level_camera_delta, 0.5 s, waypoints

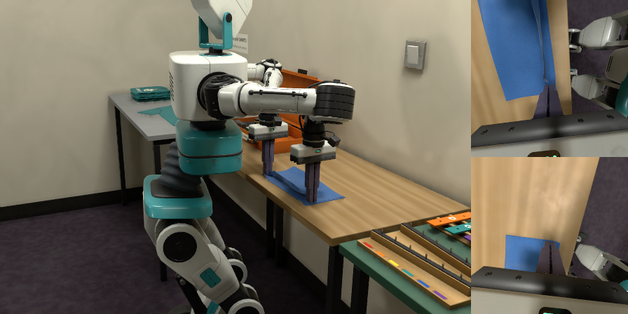R 224 558 1360, 0 100 0, -91 0 -41, 2. L 108 557 1605, 0 100 0, -91 0 -42, 2. Base. Camera 576, 0 30 95, 100 1 0

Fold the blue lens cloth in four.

R501500500500500500518 L500501500500500500518 B500500500
